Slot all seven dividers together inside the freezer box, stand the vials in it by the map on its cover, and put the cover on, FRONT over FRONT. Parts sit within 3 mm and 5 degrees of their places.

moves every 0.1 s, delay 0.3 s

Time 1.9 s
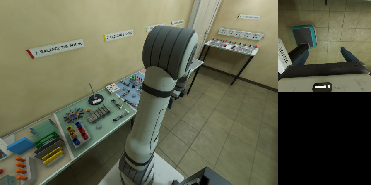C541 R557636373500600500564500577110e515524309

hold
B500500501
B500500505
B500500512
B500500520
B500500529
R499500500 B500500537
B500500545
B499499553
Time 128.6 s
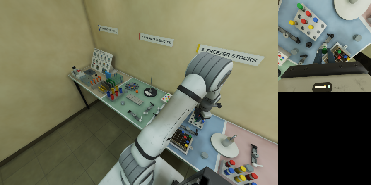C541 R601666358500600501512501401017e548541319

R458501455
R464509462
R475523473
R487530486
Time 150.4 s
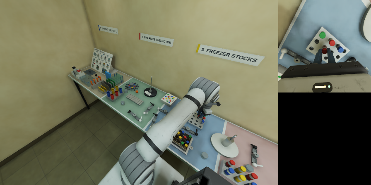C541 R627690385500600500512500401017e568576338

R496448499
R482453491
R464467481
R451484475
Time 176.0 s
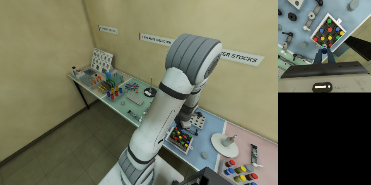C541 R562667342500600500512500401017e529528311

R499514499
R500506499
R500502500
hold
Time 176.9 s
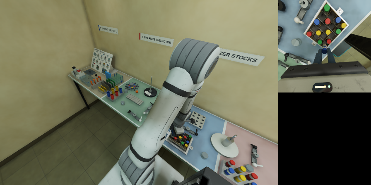C541 R557678340500600500512500401017e533532316

R500525500
R500521500
R500514500
R500507500
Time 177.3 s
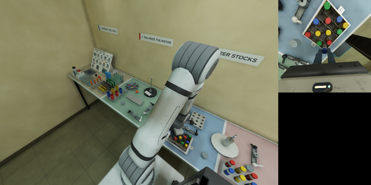C541 R557683340500600500512500401017e537535320

hold
hold
R500502500500500500510
hold
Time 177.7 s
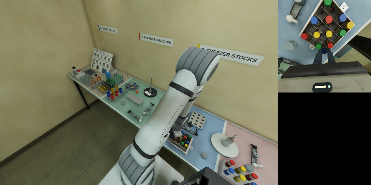C541 R557689340500600500512500401017e542540324

hold
R500500500
R499497500
R499490500
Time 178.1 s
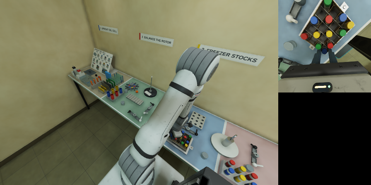C541 R557690340500600500512500401027e542540324

R501482505
R504480522500496500500
R507484542500492500500
R509492555499489500500
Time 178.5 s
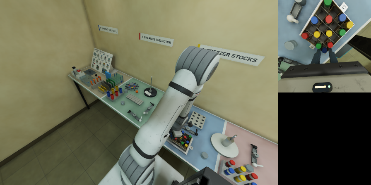C541 R557688340500600500512500401027e541539324

R509497558500489500500
R509499558500489500500
R509499558500488500500
R510500558500488500500
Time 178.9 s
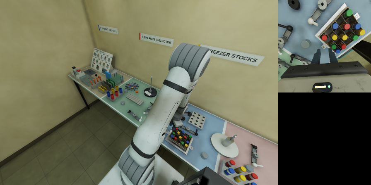C541 R560682356500600500523500403027e536538326

R510500558501489500500
R510500558501489500500
R509499558501489500500
R509500558500489500500
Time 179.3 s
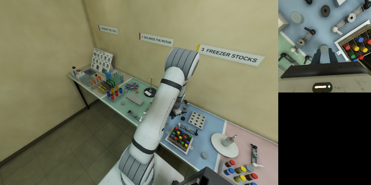C541 R564682382500600499540499408027e535546339

R510500558501489500500
R510500558501488500500
R510499557501488500500
R509499557500489500500
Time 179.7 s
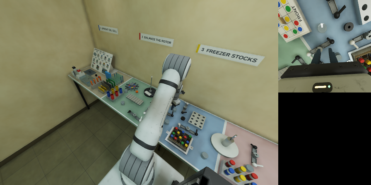C541 R567682403500600499551499414027e536553347

R509500557500489500500
R509503554501490500500
R508506548501491500500
R506509533501494500500
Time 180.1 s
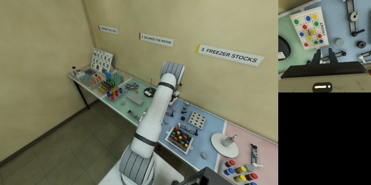C541 R571682429500600499566500425027e537571360

R504509519501496499500
R502506507
hold
hold
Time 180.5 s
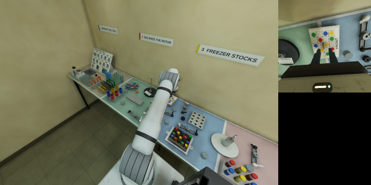C541 R573685442499600499573500431027e538584366

hold
hold
R500507501
R500515501
R500520501
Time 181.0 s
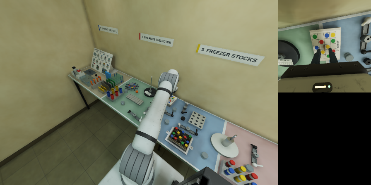C541 R574686443500600500573500432027e538586367

R500517501
R500511500
hold
hold
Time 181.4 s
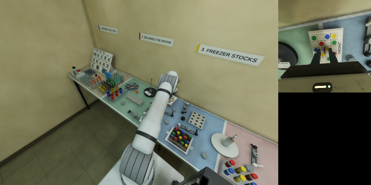C541 R574692444500600500573500432027e538591369

hold
R500500500500500500473
hold
hold
hold
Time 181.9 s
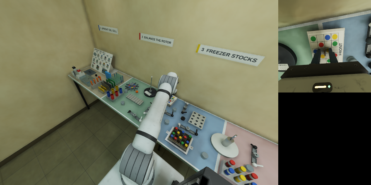C541 R574694444500600500573500432027e538591369

hold
hold
R500494500
R500485500
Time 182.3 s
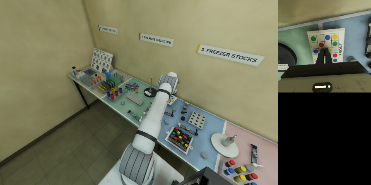C541 R574694444500600500573500432004e538591369

R500470500
R500455499
R500449494500502501500
R500452483499506501500
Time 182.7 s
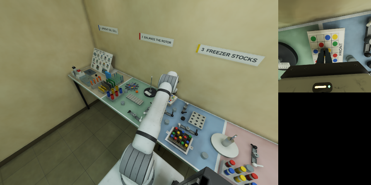C541 R574690444500600500573500432004e538590368

R500466470499512500500
R500480460500516500500
R500493454500519500500
R501498453500520500500
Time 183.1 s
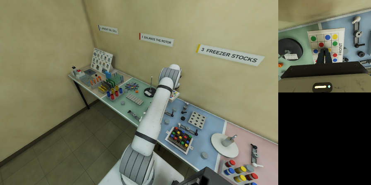C541 R574672440500600500569500428004e537577364

R500500453499520500500
R500500452499520500500
R500500452499520500500
R501500453500520500500
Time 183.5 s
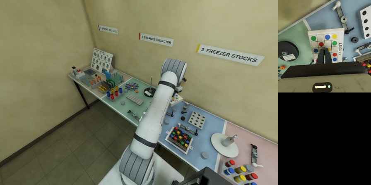C541 R574668422500600501548500412004e536561354

R501500453500519500500
R501500453500519500500
R500499452499520501500
R500500453499520501500
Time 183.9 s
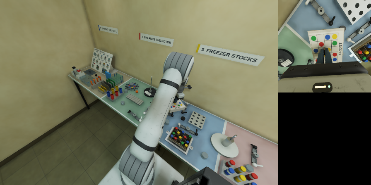C541 R574668403500600500522500403004e536550344

R500500453500520500500
R500500453500519500500
R500499452499520500500
R501500452499520500500
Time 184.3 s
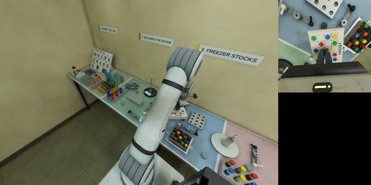C541 R575668384500600500495500400004e536543334

R501500453499520500500
R500500453500519500500
R500500453500519500500
R500501452500520500500
